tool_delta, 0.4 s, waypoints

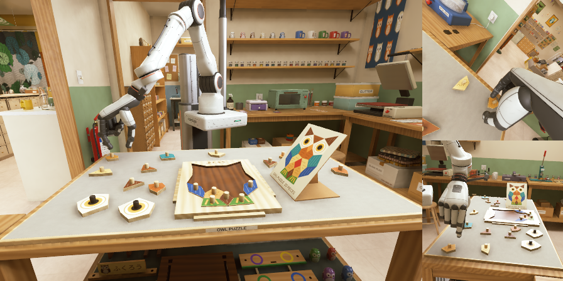R -356 214 718, -1 100 4, -98 -1 -20, 26, tips 21 34 177, 21 100 178, 9 62 105, -14 57 94, -30 55 84. Base. Camera 1119, 0 27 96, 100 1 0

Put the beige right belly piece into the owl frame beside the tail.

R452542508499504506499t500500500i500499500m500500500l500500500 B500500500
